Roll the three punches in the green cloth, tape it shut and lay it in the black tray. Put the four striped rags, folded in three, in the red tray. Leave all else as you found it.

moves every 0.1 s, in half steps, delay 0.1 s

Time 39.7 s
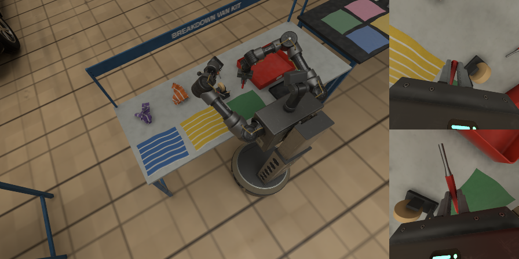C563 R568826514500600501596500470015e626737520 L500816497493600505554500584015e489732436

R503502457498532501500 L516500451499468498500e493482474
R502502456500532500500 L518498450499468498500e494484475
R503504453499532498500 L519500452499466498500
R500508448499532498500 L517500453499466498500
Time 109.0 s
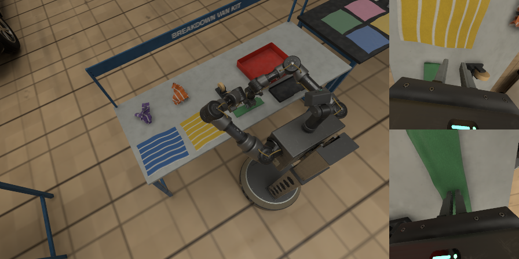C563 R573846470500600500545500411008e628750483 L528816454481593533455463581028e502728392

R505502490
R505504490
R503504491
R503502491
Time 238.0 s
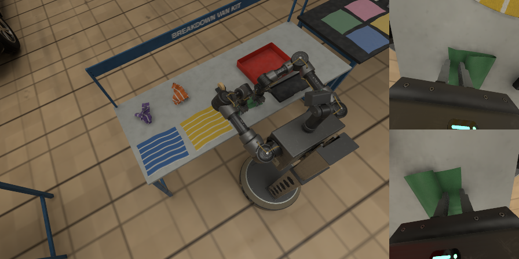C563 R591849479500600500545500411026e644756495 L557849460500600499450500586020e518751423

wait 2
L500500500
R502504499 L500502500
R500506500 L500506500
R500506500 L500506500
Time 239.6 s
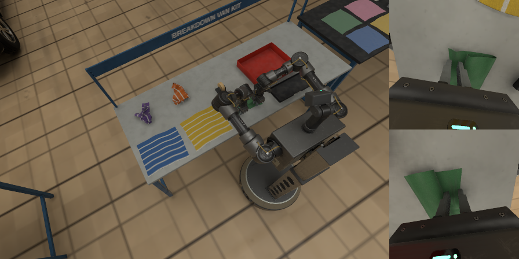C563 R590850479500600500545500411019e644756495 L557850460500600500450500586014e518751424

R497506507 L496506505
R497506507500500500497 L496506505500498500497
R497506507 L496506505
R497506507500500500497 L496506505500500500497
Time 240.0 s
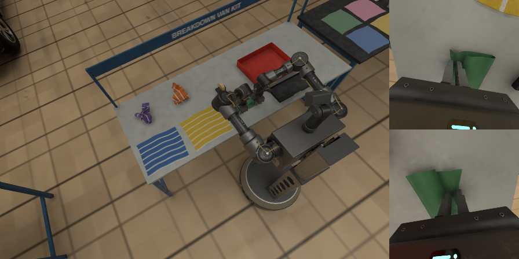C563 R590850480500600500545500411013e644756495 L557850461500600500449500586008e518751424

hold
R498506504500500500497
hold
R498506501500500500497
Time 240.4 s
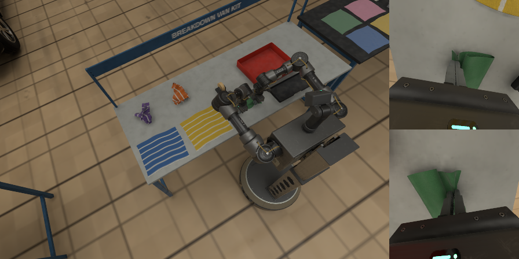C563 R590850481500600500545500411005e644757495 L557850461500600500449500586000e518752424

hold
R500508500
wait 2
R500506500500500500508
R500504500 L497504502
R498502501 L498502504
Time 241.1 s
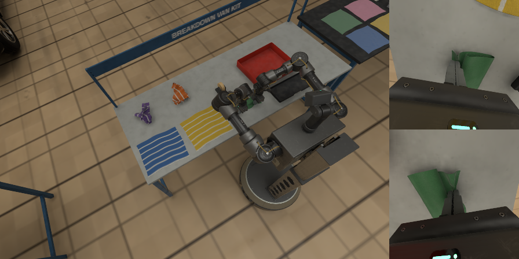C563 R590850481500600500545500411002e644757495 L557850461500600500449500586000e518752424

R498498501 L498498504
R500496500 L498496501
R500494500 L500494500500498500500
R500494500 L500494500
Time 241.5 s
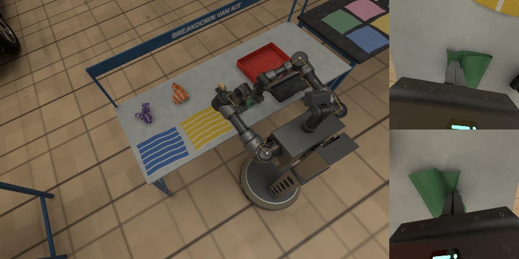C563 R589849481500600500545500411002e644756495 L556849462500600500449500586000e518751424

R500496500 L500494500
R500498500
hold
hold
L501498497500500500527
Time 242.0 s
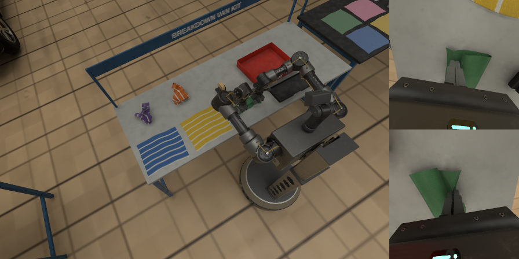C563 R589848481500600500545500411002e644756495 L556848462500600500449500586000e518751423

L500498496
L498496494
L497494492
L496494491500502500500
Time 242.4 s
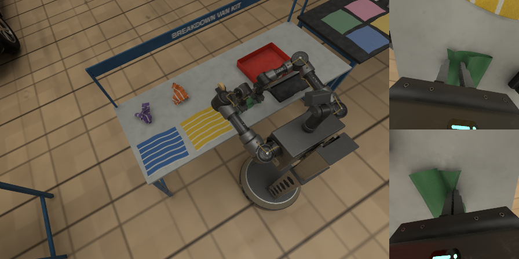C563 R589848481500600500545500411002e644756495 L556848461500600500449500586027e517750423

L496496491
L496500491
L496502491
L496504491
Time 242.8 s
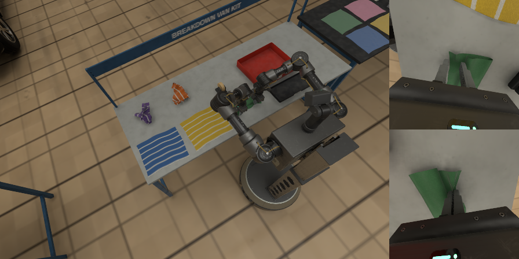C563 R589848481500600500545500411002e644756495 L555847459500600500450500586027e516749422

L496504493
L497504495
L497504495
L498504497
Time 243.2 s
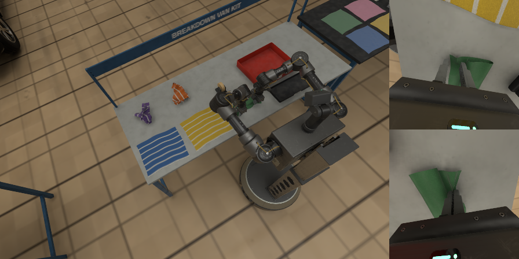C563 R589848481500600500545500411002e644756495 L555848457500600500449500586027e515750421

L497504499
L497504502
L498504504
L498504504
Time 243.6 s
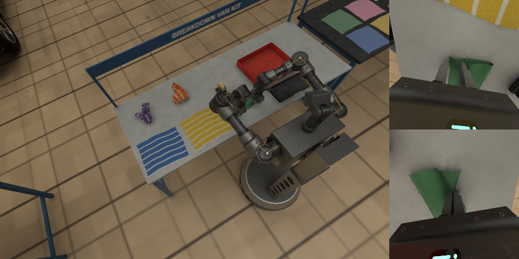C563 R589848481500600500545500411002e644756495 L554849458500600500449500586027e514751421

L498504504
hold
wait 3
L500502500
L500506500
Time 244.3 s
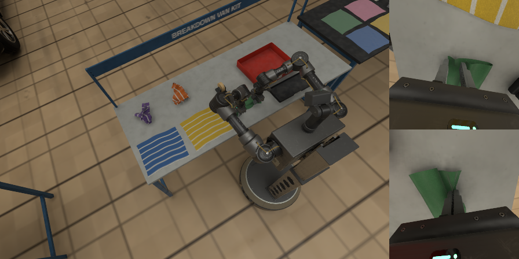C563 R589848481500600500545500411002e644756495 L553850458500600500449500586027e514751421

L500506500
L500508500
hold
L500506500
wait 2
L500506500500500500497
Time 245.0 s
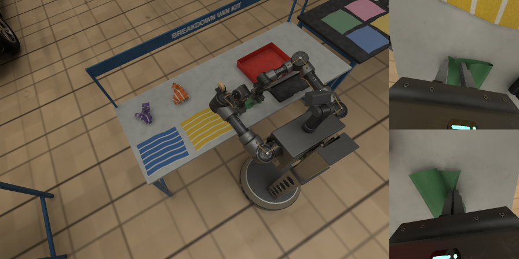C563 R589848481500600500545500411002e644756495 L554850458500600500449500586027e514752421

L499506503
L498506504
L498506504499500498497
L498506504
L498506504500500500497
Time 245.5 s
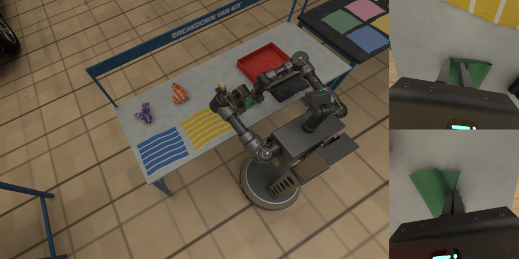C563 R589848481500600500545500411002e644756495 L553850459500600500449500586021e514752421

L498506504
L498506504500500500497
L496506505
L496506505500500500497
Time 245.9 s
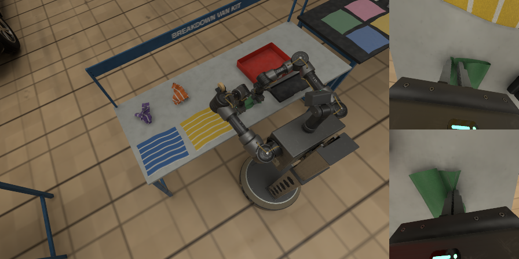C563 R589848481500600500545500411002e644756495 L553850460500600500450500586015e515752421

hold
L498506501500500500497
hold
L498506501500500500497
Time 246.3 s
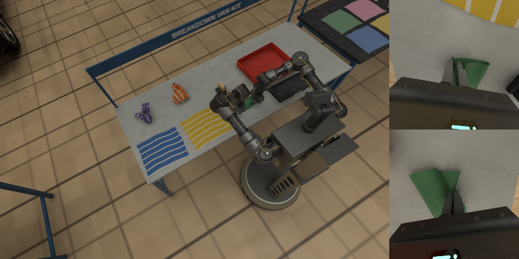C563 R589848481500600500545500411002e644756495 L553850460500600500449500586008e515752421

hold
hold
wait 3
R498498501503500501500 L499502498503500501500
R497494502507502503500 L499498498
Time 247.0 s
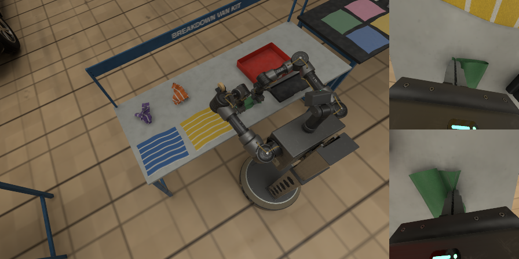C563 R589848481500600500545500411002e644756495 L553850460500600500449500586002e515752421

R498490504513502506500 L497494499507498503500
R498488504517500508500 L497488499509498503500
R498488504518500510500 L498486501513500506500
R496490505518500510500 L498486504515500509500
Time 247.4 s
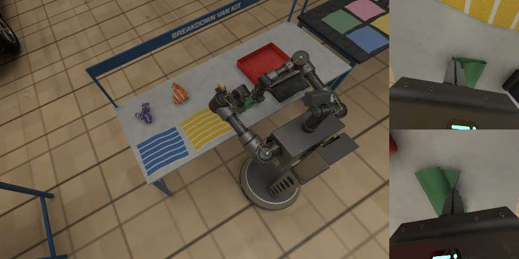C563 R589846482495599510545511411002e644754495 L552848460498600505449494586002e514751420

R497492507518500510500 L496488505518500510500
R497494507518500510500 L497488507521500510500
R495494508518500510500 L495490508521500510500
R494496509518500510500 L495494508519500511500
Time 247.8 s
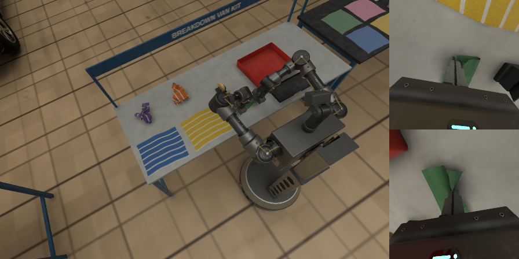C563 R588845483488597522543525413002e644752494 L551846461491598519450479584002e513748419

R493498512518500510500 L495496510519500511500
R494498513518500510500 L494496513521500510500
R494498513517500508500e484486486 L493498514521500510500
R493498512517500508500e479480482 L491498513519500511500
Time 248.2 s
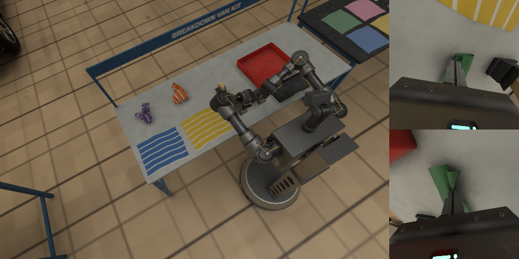C563 R587844486481592535541539418002e642751493 L550845464483593533452463580002e515747420

R491498513517500508500e479482482 L490498514518500510500
R493498514514500507500e484488486 L493500514517500508500
R495500510510500505500e486496490 L494502513513500506500
R495500508508500505500e491498494 L495500510509500506500
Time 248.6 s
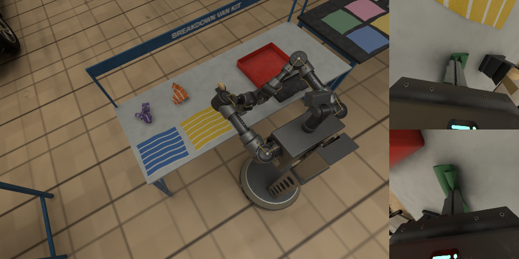C563 R585844488477586544538550422002e638748489 L548845467477587544455450574002e517748422

R498500504 L496500505505500504500
hold
hold
hold
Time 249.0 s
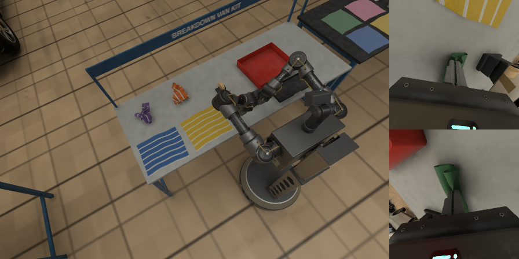C563 R585844489475585546538553424002e637747488 L548845468475585547456447573002e518748423

hold
R500500500500500500511 L500500500500500500511
hold
hold
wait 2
